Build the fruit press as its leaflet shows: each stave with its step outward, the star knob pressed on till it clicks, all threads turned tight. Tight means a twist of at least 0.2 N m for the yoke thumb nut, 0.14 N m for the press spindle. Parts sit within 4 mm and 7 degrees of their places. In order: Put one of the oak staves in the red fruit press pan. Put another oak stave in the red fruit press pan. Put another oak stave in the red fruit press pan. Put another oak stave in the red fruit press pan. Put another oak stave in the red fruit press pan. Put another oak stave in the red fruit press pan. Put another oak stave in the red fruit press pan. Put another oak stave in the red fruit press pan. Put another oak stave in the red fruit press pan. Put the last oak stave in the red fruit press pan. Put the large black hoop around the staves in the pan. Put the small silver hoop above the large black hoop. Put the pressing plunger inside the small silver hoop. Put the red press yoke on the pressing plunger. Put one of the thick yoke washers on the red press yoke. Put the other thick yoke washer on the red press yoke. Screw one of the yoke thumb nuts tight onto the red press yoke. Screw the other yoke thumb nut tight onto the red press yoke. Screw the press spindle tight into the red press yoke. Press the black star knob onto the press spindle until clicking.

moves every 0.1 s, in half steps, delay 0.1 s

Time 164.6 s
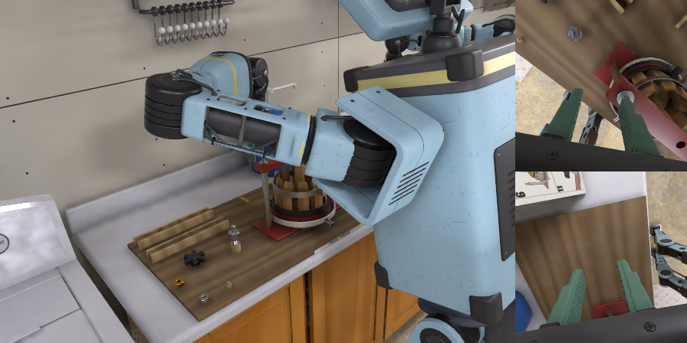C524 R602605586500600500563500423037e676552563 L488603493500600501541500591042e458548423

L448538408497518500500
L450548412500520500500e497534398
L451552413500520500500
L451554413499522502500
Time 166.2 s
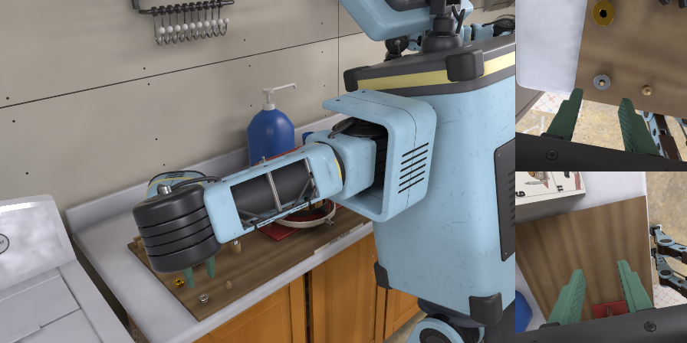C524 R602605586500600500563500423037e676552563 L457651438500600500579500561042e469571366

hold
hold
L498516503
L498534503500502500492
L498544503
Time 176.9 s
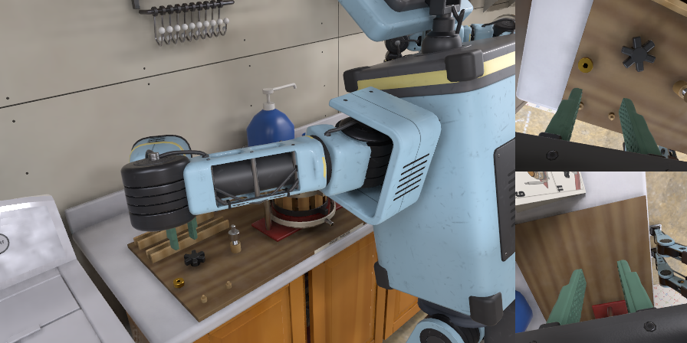C524 R602605586500600500563500423037e676552563 L443641454501600500567499574044e461566382

L475564483499496502500
L492540497
L500518500
hold
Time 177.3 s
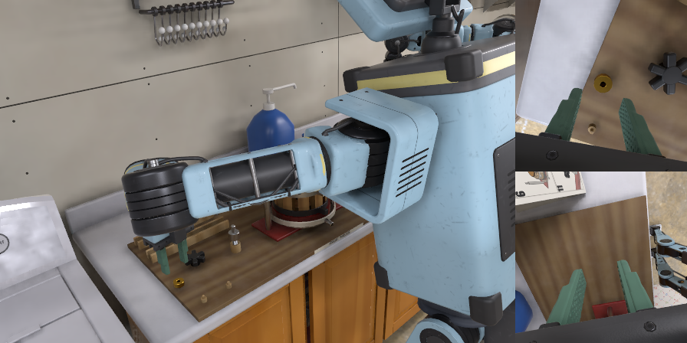C524 R602605586500600500563500423037e676552563 L440651452500600500566500576044e460568383

hold
L500518503
L499536504500500500492
L500548503
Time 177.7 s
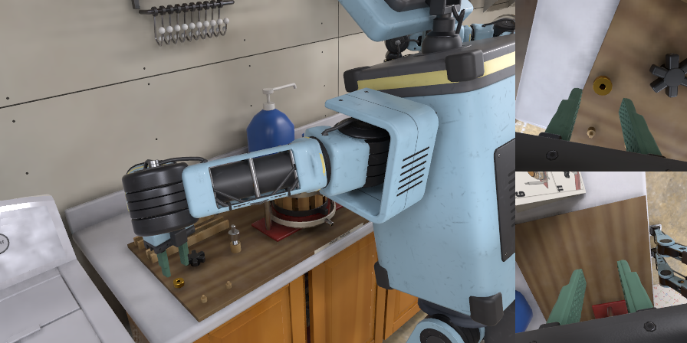C524 R602605586500600500563500423037e676552563 L440655452500600500566500576043e460569385

L502548504
L502544501
L500534500503500500500
L500520500
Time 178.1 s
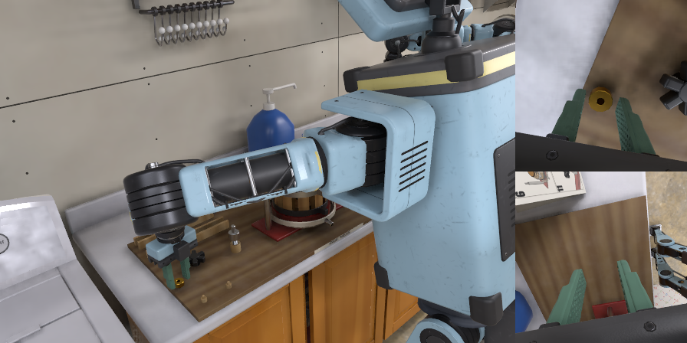C524 R602605586500600500563500423037e676552563 L440664453500600500565500576036e459571388

hold
hold
L500500500500500500464
hold
hold
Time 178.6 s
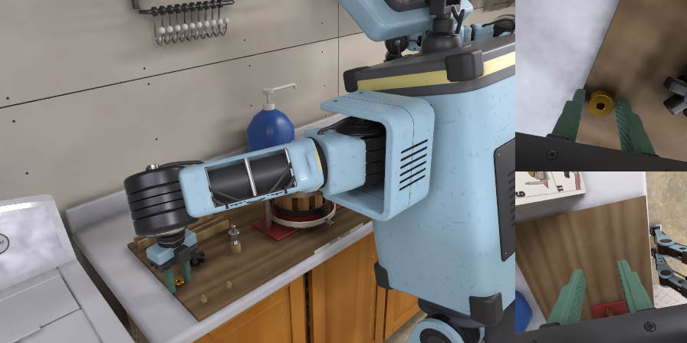C524 R602605586500600500563500423037e676552563 L440665453500600501565499576029e459572388

hold
hold
hold
L502480501
L505458504500498500500
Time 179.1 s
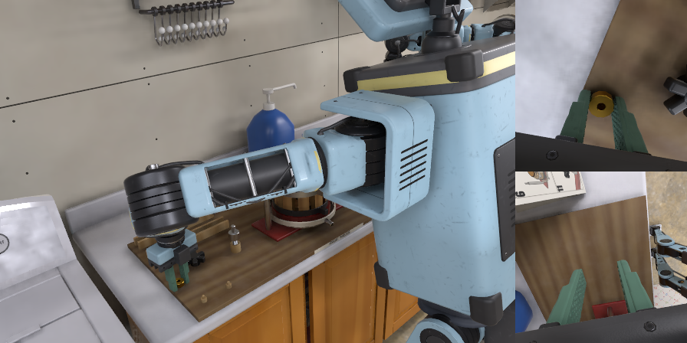C524 R602605586500600500563500423037e676552563 L440664453500600501565499576026e459572388

L515426517500494500500e503476490
L530404529500492500500
L542394541500490500500
L550400547498490499500
